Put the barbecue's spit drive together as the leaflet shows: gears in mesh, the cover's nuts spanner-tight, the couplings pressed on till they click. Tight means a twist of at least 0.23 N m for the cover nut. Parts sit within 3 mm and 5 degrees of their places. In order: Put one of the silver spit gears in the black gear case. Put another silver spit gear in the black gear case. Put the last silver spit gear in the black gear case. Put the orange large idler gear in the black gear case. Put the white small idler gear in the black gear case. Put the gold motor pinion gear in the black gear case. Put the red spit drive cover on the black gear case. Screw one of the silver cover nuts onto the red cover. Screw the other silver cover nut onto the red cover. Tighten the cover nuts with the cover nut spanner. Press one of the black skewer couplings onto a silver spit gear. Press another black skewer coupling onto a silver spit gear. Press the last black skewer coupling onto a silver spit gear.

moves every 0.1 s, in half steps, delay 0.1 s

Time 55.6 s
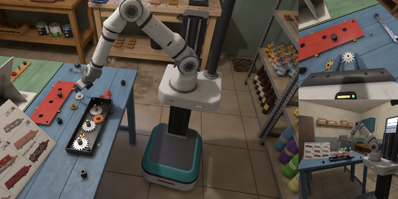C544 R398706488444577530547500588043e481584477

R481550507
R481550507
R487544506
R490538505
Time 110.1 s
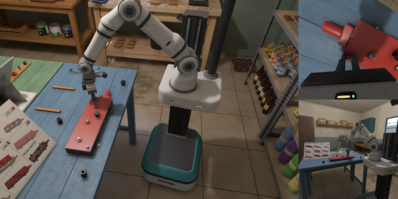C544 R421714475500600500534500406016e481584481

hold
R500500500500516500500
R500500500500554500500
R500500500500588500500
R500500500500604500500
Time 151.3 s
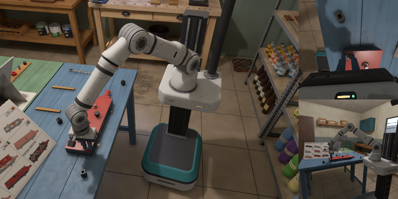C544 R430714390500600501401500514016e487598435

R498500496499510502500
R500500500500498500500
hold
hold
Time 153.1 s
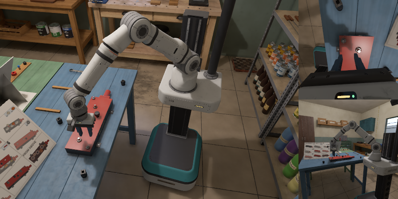C544 R426704407500600500400500500036e488588446

R474500612500470500500
R475500610500470500500
R477500611501472498500
R475502610500472500500
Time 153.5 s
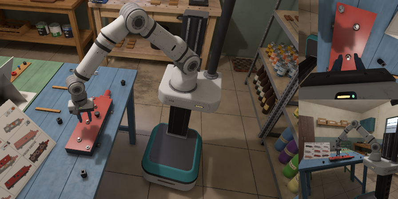C544 R421705429500600500402500479036e485585458

R474502612500470500500
R475502610500470500500
R475500610502470501500
R475500610502472501500
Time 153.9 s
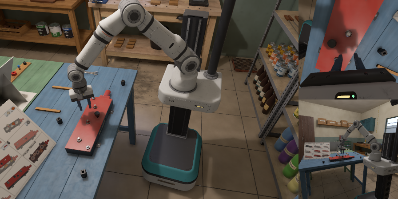C544 R416705451500600500409500460036e483584469

R475500610500472500500
R474502609500470500500
R474504609500470500500
R475504610502470501500
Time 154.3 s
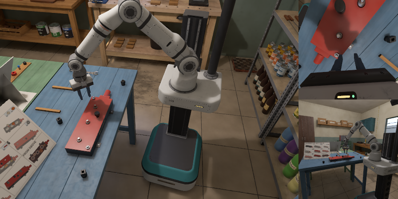C544 R411705473500600500419500442036e480585480

R475504610502472501500
R475502610500470500500
R475502610501470498500
R474502612500470500500
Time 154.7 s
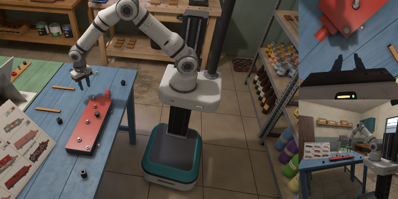C544 R406706496500600500432500426036e477588492

R475504610502472501500
R475504610500472500500
R475504610500470500500
R474504609500470500500
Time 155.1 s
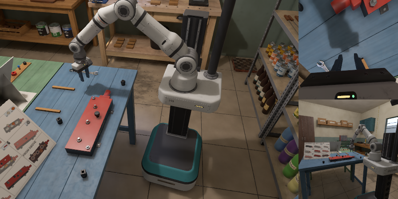C544 R401707518500600499449500414036e474593503

R475504610502470501500
R475504610502472501500
R474504609502472501500
R476506605500472500500
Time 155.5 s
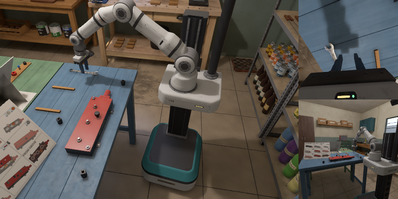C544 R396708540500600500467500406036e472601514

R478510595500474500500
R484524566500482500500
R491534532
R497526508502498501500
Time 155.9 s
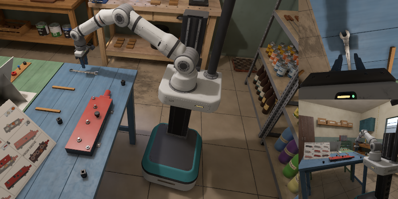C544 R393712554501600499480499402036e469611522

R499510502
hold
hold
hold
R501514498500498500500
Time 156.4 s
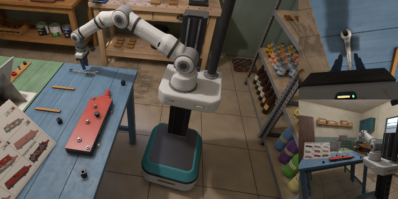C544 R392713554500600500480500402036e469612522

R504532498500496500500
R504542498
R502538497500498500500
R501534498
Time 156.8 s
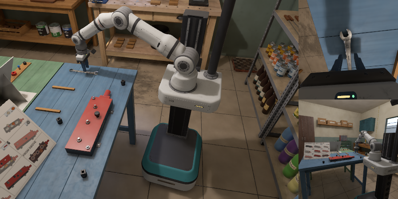C544 R393719554500600500482500402036e467615523

R501530498
R500520500
hold
hold
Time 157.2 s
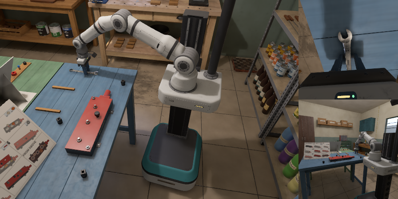C544 R393724554500600500482500402036e466617523

R500498500500500500472
hold
hold
hold
hold
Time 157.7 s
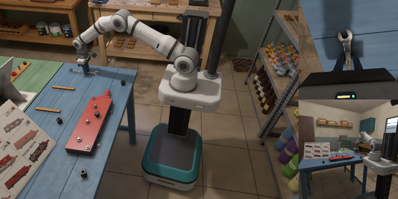C544 R393724554500600500482500402019e466617523

hold
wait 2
R500476500
R500450500
R500420500
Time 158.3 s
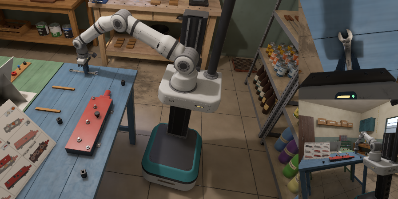C544 R393722554500600500482500402018e467615523

R503412492500498500500
R505416470500494500500
R511434441500486500500
R515462413500480500500
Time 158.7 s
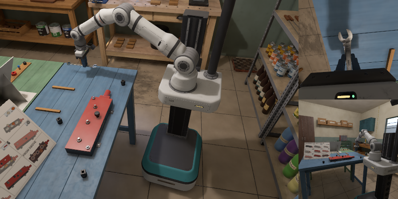C544 R394706550500600500485500401018e472603518

R520484394500476500500
R519498387500476500500
R521498385498474499500
R521498385498474499500
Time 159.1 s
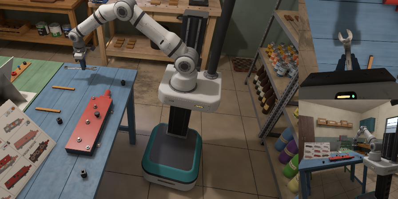C544 R397702529500600500501500400018e474594507

R519498387500474500500
R519498387500474500500
R522498386500474500500
R519498387498474499500
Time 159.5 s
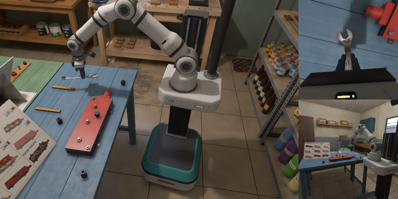C544 R401702507500600500519500402018e477589495

R519500387498474499500
R519500387500474500500
R522500386500476500500
R522498386500476500500
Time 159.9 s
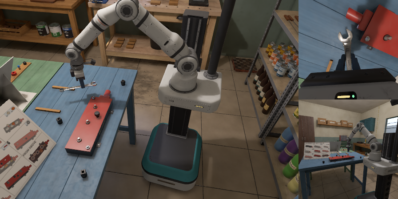C544 R406703484500600501537501407018e479586484

R519498387498474499500
R519498387498474499500
R519498387500474500500
R519498387499474502500
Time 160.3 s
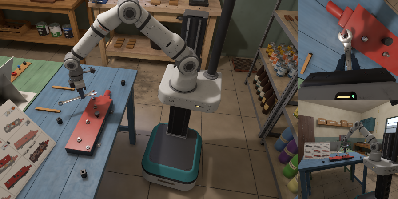C544 R410702461500600500553500415018e481585472

R519500387499474502500
R519500387498474499500
R519498387498474499500
R519498387500476500500
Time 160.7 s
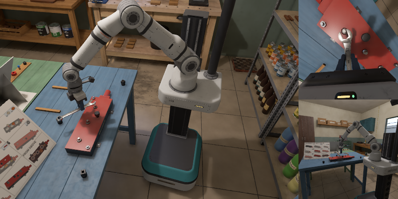C544 R414702438500600501567500426018e483586461

R521498388500476500500
R521500385500474500500
R519500387497474501500
R521498388497474501500
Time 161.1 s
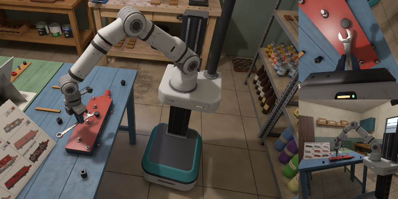C544 R418702415500600501579500439018e485590449

R521498388498474499500
R521498385500474500500
R519500384500474500500
R519498387499474502500
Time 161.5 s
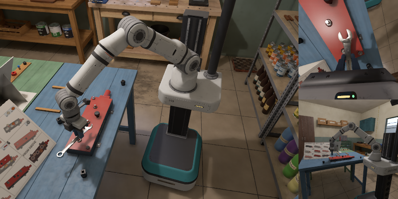C544 R422702392500600501589500454018e486596438

R519500391497476501500
R518514405498480499500
R512530425500484500500
R507542455500490500500
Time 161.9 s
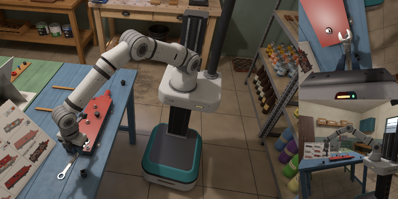C544 R426704372500600501595500469018e487606427

R505542482
R502528497
hold
hold
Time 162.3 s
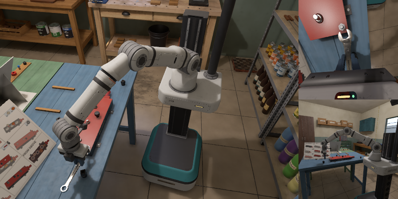C544 R426711367500600501596500472018e486610425

hold
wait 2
R501502503500498500500
R501506503
R501510506499496502500
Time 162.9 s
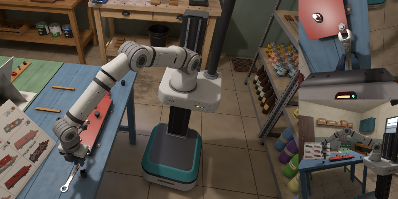C544 R427712368500600501596500473018e486610425

R501508506
R501504506
R500500507
R500500507
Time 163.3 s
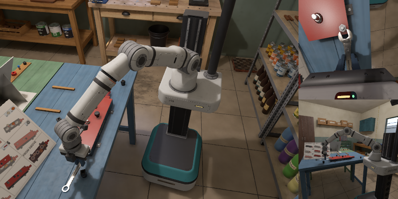C544 R427713369499600500596501474018e486610425

R497498505
R495498504500502500500
R492498505500504500500
R491498506500506500500
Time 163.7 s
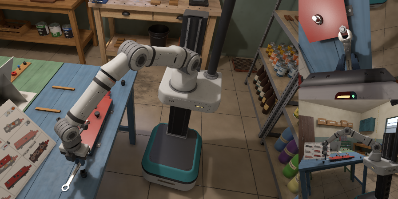C544 R426713369500600500596500471018e486610426

R487498509500510500500
R488498511502512501500
R490498512502512501500
R493498515502508501500
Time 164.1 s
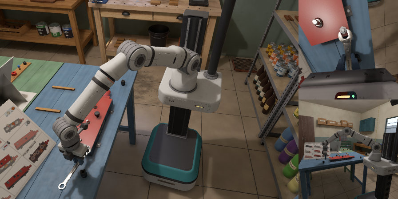C544 R425713371500600500593500463018e485610426

R496498514500506500500
R499498513
R500498512
R502498508
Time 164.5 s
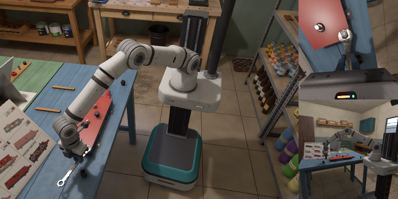C544 R424713373500600500592500460018e485609428

hold
R499498502
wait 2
R497498501500502500500
R494498501500506500500
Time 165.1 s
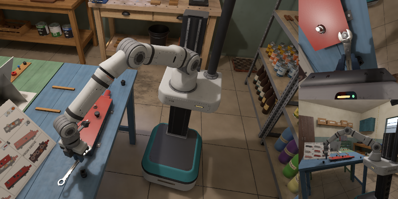C544 R424713374500600500592500460018e485609428

R492498505500512500500
R491498504499516502500
R490498505501516503500
R490498505502516501500
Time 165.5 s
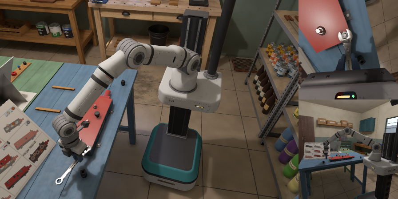C544 R423713374500600500588500452018e484609428

R489500507502518501500
R489498507500518500500
R489498507499518502500
R489498507499518502500
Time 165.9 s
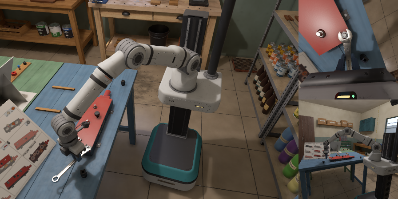C544 R421713375500600500582500442018e483610429

R489498507500518500500
R487500509500518500500
R490500508500516500500
R491498506499510502500
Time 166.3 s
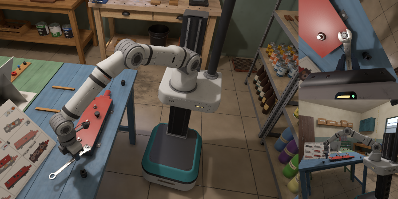C544 R420713376501600500575500433018e482611429

R495498504
hold
R496500502502502501500
hold
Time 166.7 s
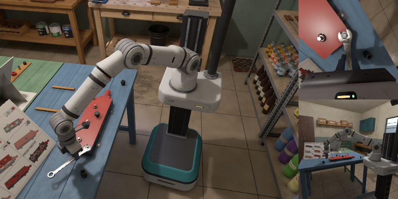C544 R419713377500600500573500431018e482610429

hold
R500498500499494502500
R502498497499488502500
R501498491502488501500
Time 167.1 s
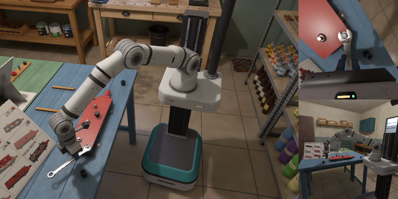C544 R420713377500600499574499433018e482610429

R495498485502492501500
R490498482
R490496482
R490494482
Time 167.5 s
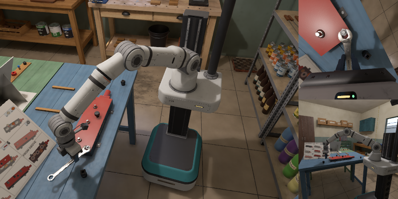C544 R419713373500600500577500436018e482613428

R491492485
R494474494
R497454508
R494446543500504500500
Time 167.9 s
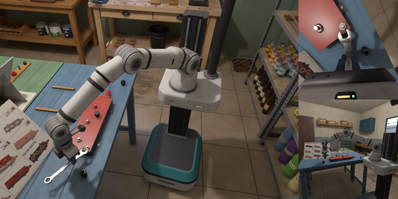C544 R417710371500600500577500436018e482613428

R489458581500506500500
R485476606500508500500
R487490615500508500500
R486498616500508500500
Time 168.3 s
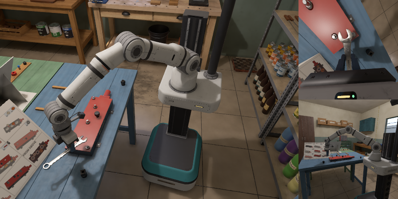C544 R415703387500600500574500433018e482601438

R485498618500508500500
R485498618500508500500
R486498619501510498500
R485498618503508499500
